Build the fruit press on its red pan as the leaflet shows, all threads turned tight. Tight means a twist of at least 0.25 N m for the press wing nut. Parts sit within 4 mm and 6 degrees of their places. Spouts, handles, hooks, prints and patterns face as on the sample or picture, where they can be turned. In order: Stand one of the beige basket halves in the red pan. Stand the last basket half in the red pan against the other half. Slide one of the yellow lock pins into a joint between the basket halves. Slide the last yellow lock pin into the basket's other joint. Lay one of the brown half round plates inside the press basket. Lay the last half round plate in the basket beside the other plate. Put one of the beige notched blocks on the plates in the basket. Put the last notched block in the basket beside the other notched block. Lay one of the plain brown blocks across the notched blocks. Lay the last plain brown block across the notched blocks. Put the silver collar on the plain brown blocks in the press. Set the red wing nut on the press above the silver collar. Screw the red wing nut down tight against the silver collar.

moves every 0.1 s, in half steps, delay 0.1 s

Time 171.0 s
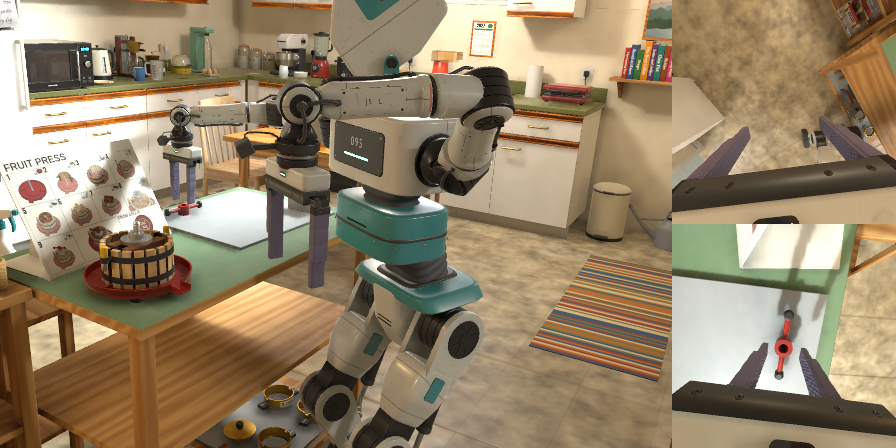C518 R385646744500600500420500560058e460573745 L487601495500600500448500585128e560530513

R500534500
R500530500
R500520500
R500510500
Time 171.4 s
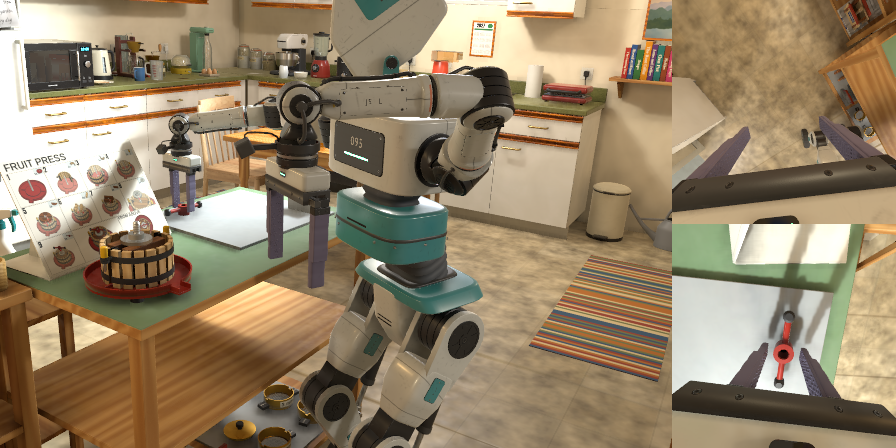C518 R385653744501600500420500560058e459574744 L487601495500600500448500585128e560531513

R500504500
hold
R500500500500500500460
R500500500500500500460
R500500500500500500460
hold
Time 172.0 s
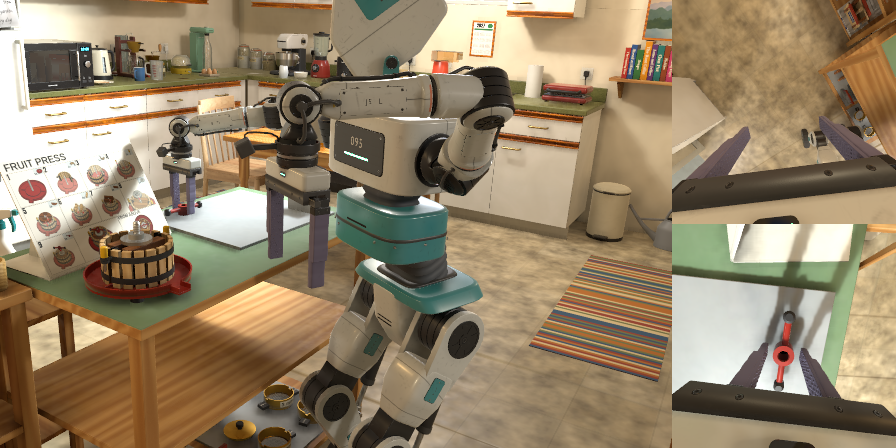C518 R385654744501600500420500560058e459574744 L487601495500600500448500585128e560531513

hold
R500500500500500500462
hold
hold
R500486498
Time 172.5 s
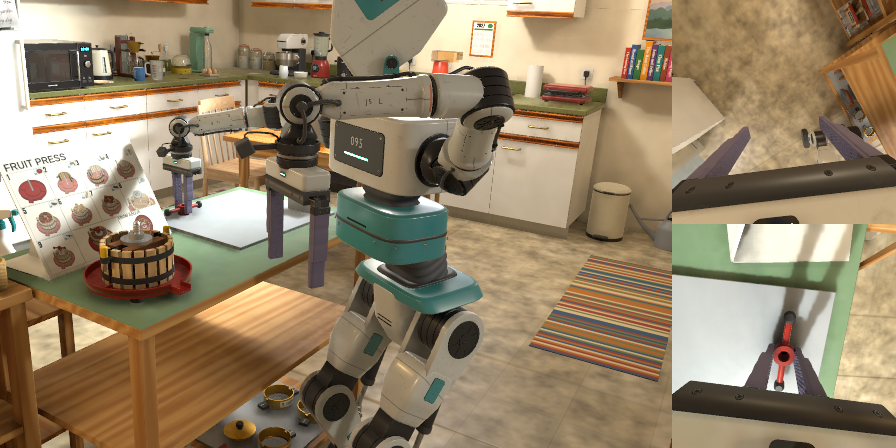C518 R385654744501600500420500560035e459574744 L487601495500600500448500585128e560530513

R502468494
R506448476500498500500
R512436452500494500500
R514436430500494500500
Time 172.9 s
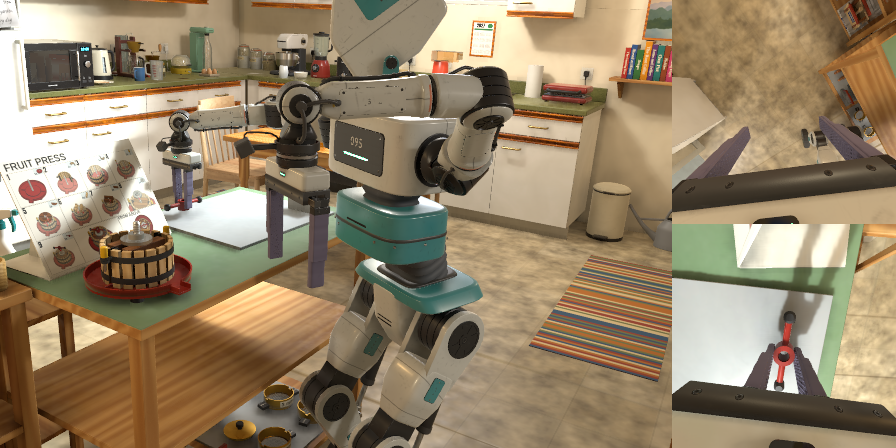C518 R385648742501600500420500560035e460573745 L487601495500600500448500585128e560531513

R518444414498492500500
R518450406498490500500
R518456402500490500500
R516462398500492498500
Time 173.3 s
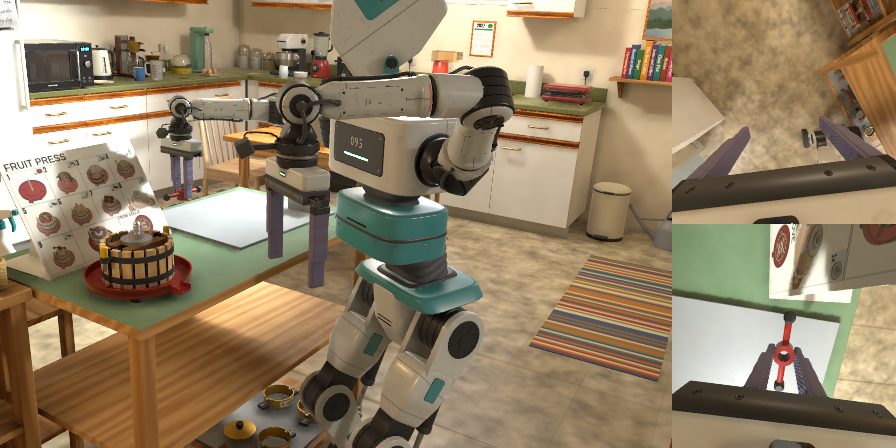C518 R389635724500600500416500555035e461572745 L487601495500600500448500585128e560530513

R514466398498490498500
R512468398498490500500
R510470396500490500500
R508472394500490500500
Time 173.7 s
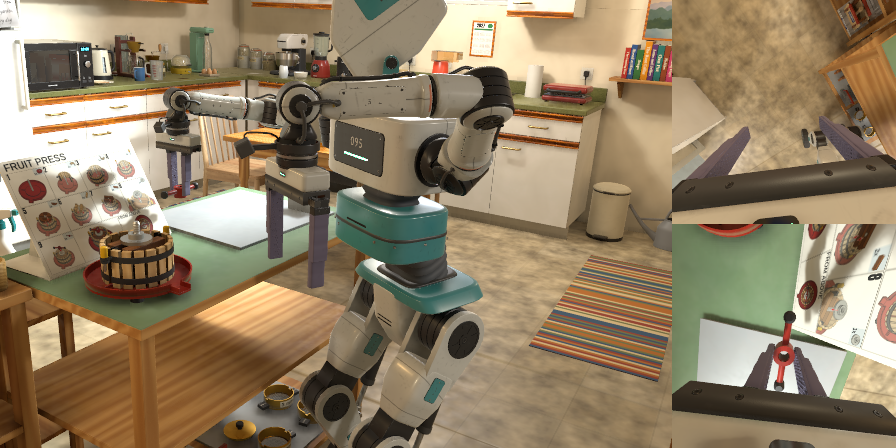C518 R392628702500600500413500549035e455573741 L487601495500600500448500585128e560530513

R506474394500490500500e450500454
R504476396498490500500e450498448
R502476394498490498500e448496440
R500478394500490498500
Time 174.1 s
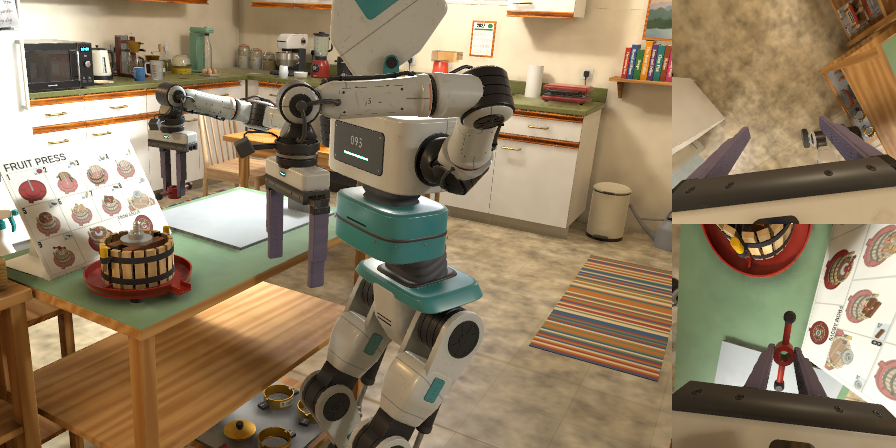C518 R394622678500600501409500542035e444574730 L487601495500600500448500585128e560530513

R498480394500490500500
R496482394498490502500
R494482394498490500500e462484418 Le498500500
R492484394500490500500e466474412
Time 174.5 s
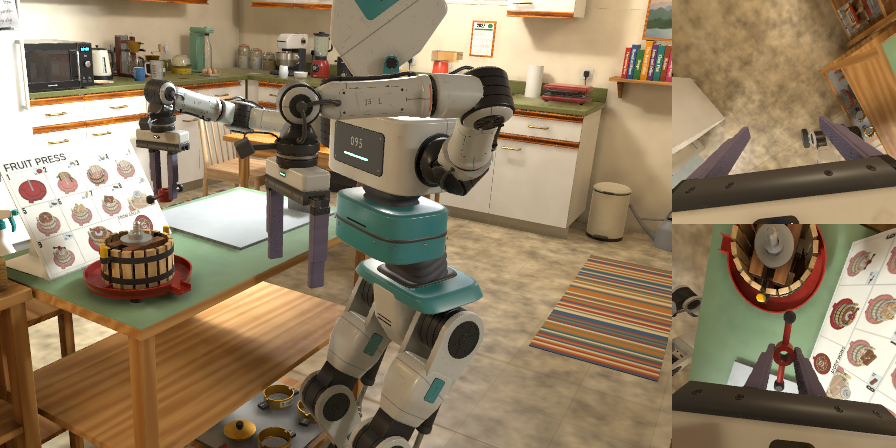C518 R393618655501600501406500535035e433573714 L487601495500600500448500585128e560530513

R490486394500490502500e472474408
R488488394498490502500e480470410
R484488394498490502500e486472404
R484492400500490502500e492480400
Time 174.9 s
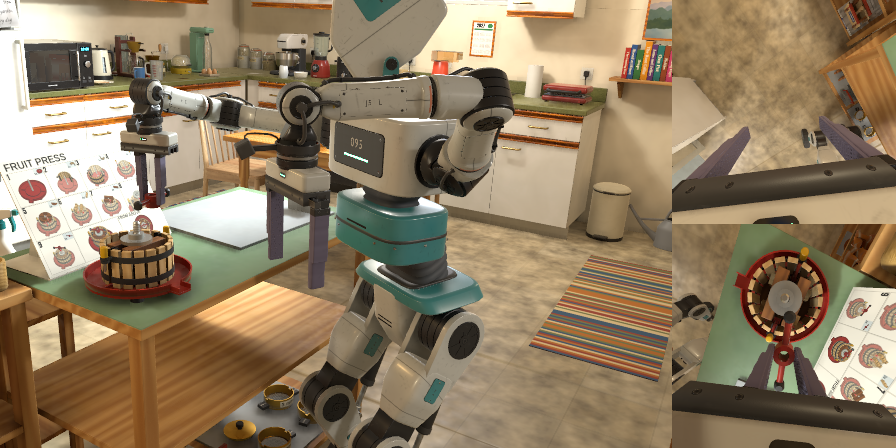C518 R391615632501600501404501528035e427567694 L487601495500600500448500585128e560531513

R486502414500492500500e498490408
R488506438498494500500
R492508464498496502500
R496506486
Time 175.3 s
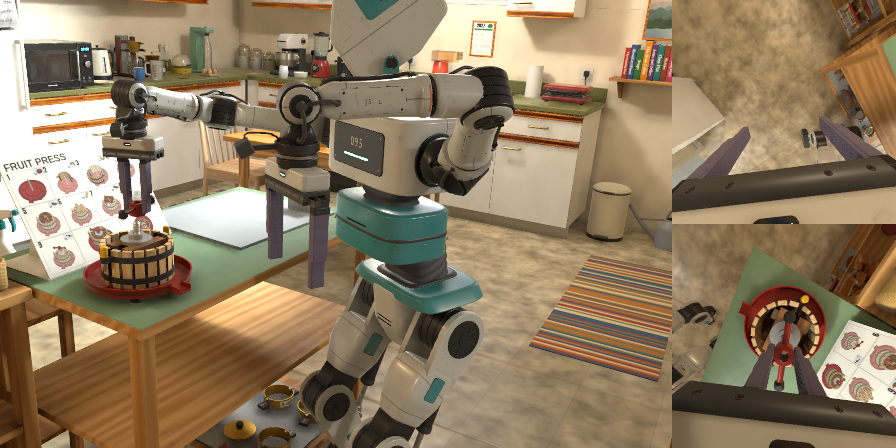C518 R388615613501600501402501522035e427564674 L487601495500600500448500585128e560530513

hold
hold
hold
hold
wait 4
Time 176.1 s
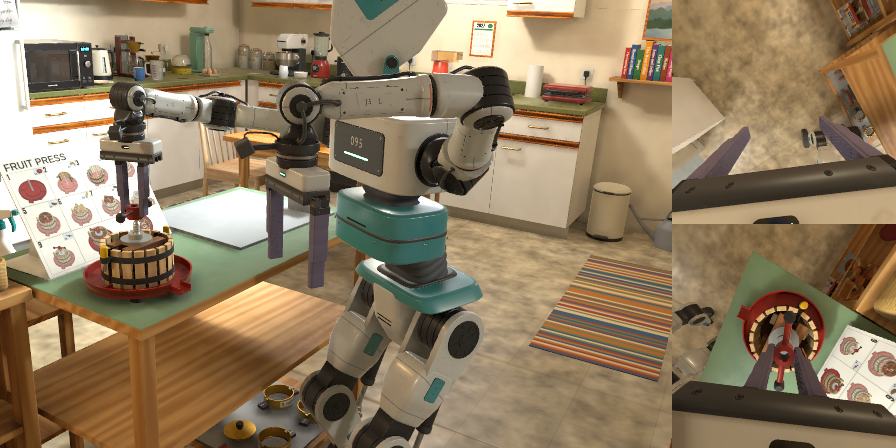C518 R387616611500600501402500521035e427565673 L487601495500600500448500585128e560530513

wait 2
R500504500500498500500
R502512500
R502514500
R502512502
R500510502
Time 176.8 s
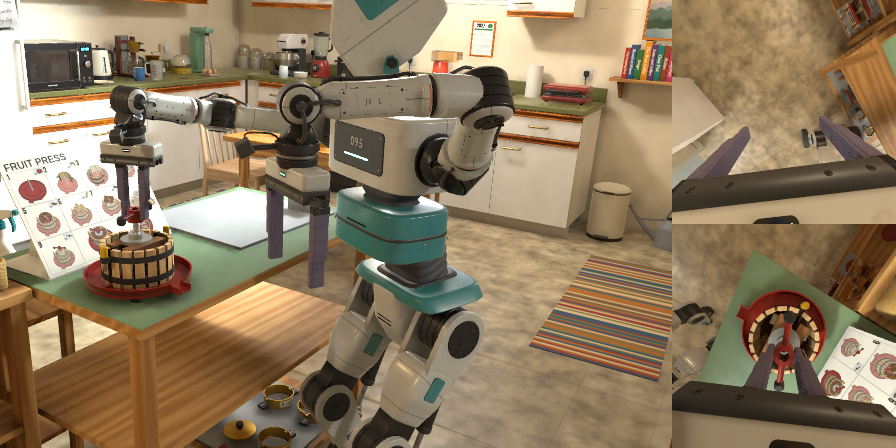C518 R388618611500600501402500520035e426566673 L487601495500600500448500585128e560530513

R500510500500502500500
R500504498500512500500
R498500500500528500500
R500500500500552500500
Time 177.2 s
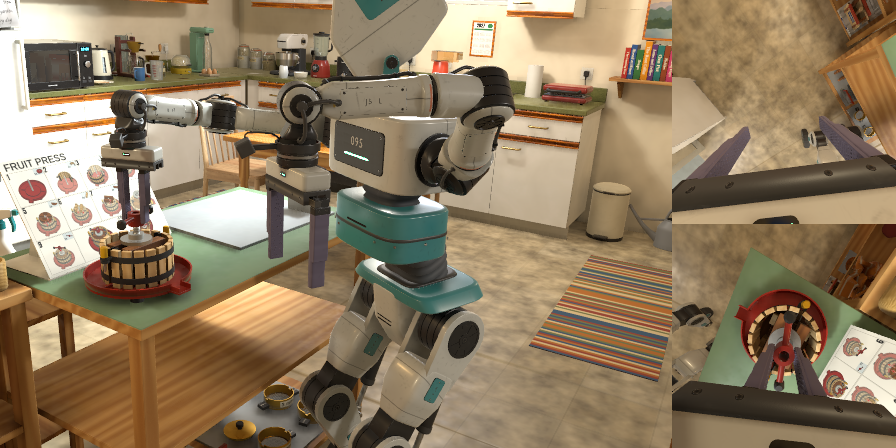C518 R388620611500600501403500524035e426567673 L487601495500600500448500585128e560530513

R500500500500572500500
R500502500500584500500
R500502500500588500500
R500502500500578500500
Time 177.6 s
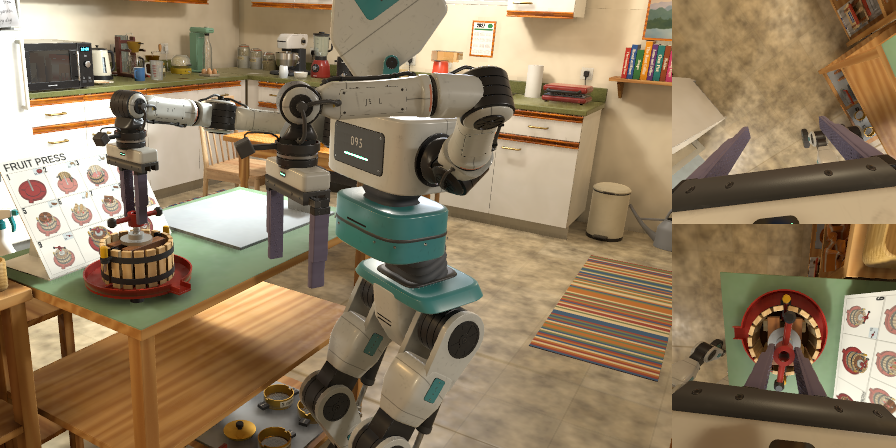C518 R388620611501600501426500567035e426567673 L487601495500600500448500585128e560530513

R500500500500562500500
R500500500500540500500
R500500500500520500500
R500500500500508500500
